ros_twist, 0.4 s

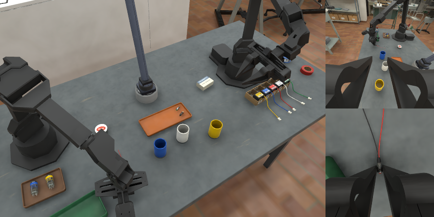R 385 -245 13, -6 -3 -100, 20 98 -4, 11. L 331 184 296, 0 -89 -45, -100 -1 3, 28. Camera 680 -249 750, -59 28 -76, 44 90 0

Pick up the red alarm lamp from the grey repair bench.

right_twist: {linear: {x: -0.007, y: -0.002, z: 0.011}, angular: {x: -0.02, y: 0.04, z: -0.02}}
right_gripper: {position: 0.000}
left_twist: {linear: {x: 0.000, y: 0.000, z: 0.000}, angular: {x: 0.00, y: 0.00, z: 0.00}}
left_gripper: {position: 0.028}
